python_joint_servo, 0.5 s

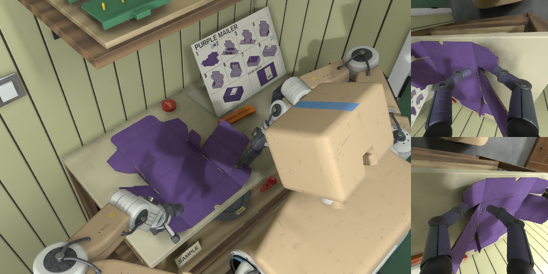R joints 101 48 -112 122 -45 -4 67, 378 -165 60, 19 46 -87, -10 89 45, 35, tips 0 -31 148, 0 21 146. L joints 100 44 -111 122 -45 -7 72, 376 141 57, 19 -45 -87, 9 89 -44, 38, tips 0 33 148, 0 -21 147. Torso joints 482. Base. Camera -123 451 1053, 50 -45 -74, -67 -75 0
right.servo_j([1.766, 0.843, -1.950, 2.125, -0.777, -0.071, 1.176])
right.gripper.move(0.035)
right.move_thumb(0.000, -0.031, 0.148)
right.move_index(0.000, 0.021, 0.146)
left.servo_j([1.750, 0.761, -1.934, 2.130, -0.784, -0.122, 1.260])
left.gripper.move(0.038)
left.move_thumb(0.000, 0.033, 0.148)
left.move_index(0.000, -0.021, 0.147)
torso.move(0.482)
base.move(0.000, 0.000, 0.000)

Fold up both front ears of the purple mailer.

right.servo_j([1.799, 0.681, -1.879, 2.126, -0.817, -0.082, 1.358])
right.gripper.move(0.016)
right.move_thumb(0.000, -0.011, 0.144)
right.move_index(0.000, 0.022, 0.146)
left.servo_j([1.786, 0.596, -1.859, 2.107, -0.829, -0.112, 1.429])
left.gripper.move(0.015)
left.move_thumb(0.000, 0.009, 0.142)
left.move_index(0.000, -0.022, 0.147)
